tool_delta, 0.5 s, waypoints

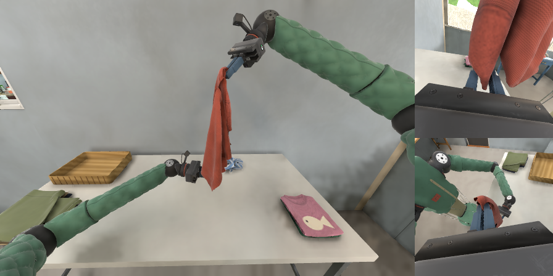R 65 6 493, -63 67 -40, -53 0 85, 3. L 28 434 514, 98 3 -17, -17 0 -98, 22. Base. Head 0 25. Camera 1457, 0 43 90, 100 0 0

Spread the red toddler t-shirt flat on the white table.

R500501500500500500498 L500500501500500500486 B500500500
